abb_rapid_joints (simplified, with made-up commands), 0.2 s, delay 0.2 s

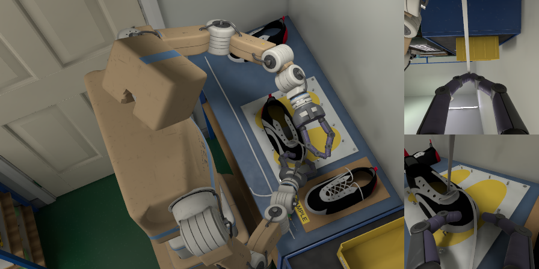R joints 9 16 -45 76 -10 -6 114, 422 -39 32, 61 65 -46, 68 -73 -12, 34, tips 0 -25 130, 0 25 131. L joints 62 8 -66 77 -39 9 -37, 423 -155 331, 2 -95 -30, 100 2 0, 0, tips 0 3 146, 0 -9 148. Torso joints 620. Base. Camera 51 -580 1660, 5 43 -90, 92 -37 -12
T_ROB_R: MoveAbsJ [9.3,16.4,-45.1,75.6,-9.7,-5.8,113.9], v10, fine, tool0;
T_ROB_R: g_MoveTo 33.9;
T_ROB_R: Set_thumb [0.0,-25.5,129.6];
T_ROB_R: Set_index [0.0,25.0,130.9];
T_ROB_L: MoveAbsJ [62.4,7.7,-66.2,76.6,-38.9,8.6,-36.9], v10, fine, tool0;
T_ROB_L: g_MoveTo 0.0;
T_ROB_L: Set_thumb [0.0,2.5,146.3];
T_ROB_L: Set_index [0.0,-8.6,147.9];
Set_torso [620.0];
Set_base [0.0,0.0,0.0];

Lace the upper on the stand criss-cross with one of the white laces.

T_ROB_R: MoveAbsJ [9.3,16.2,-45.2,75.2,-9.6,-5.7,113.7], v10, fine, tool0;
T_ROB_R: g_MoveTo 34.8;
T_ROB_R: Set_thumb [0.0,-26.3,130.0];
T_ROB_R: Set_index [0.0,25.1,130.8];
T_ROB_L: MoveAbsJ [62.6,7.4,-66.2,76.3,-38.9,8.6,-36.8], v10, fine, tool0;
T_ROB_L: Set_thumb [0.0,-8.8,140.6];
T_ROB_L: Set_index [0.0,10.0,139.0];
Set_base [0.1,0.0,0.0];
